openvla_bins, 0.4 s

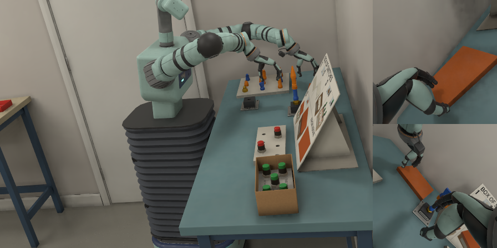R 356 -195 1962, 20 90 39, 96 -9 -27, 49, tips 13 8 104, 18 70 105, 4 71 105. L 553 -229 2106, 18 90 39, -94 4 35, 50, tips 13 -8 105, 17 -70 106, 4 -71 105. Base. Camera 823, -19 -90 -39

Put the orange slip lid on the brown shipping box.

128 128 128 128 128 128 158 128 128 128 128 128 128 128 128 128 162 147 124 129 131 130 157 128 128 128 128 128 128 128 128 128 128 128 128
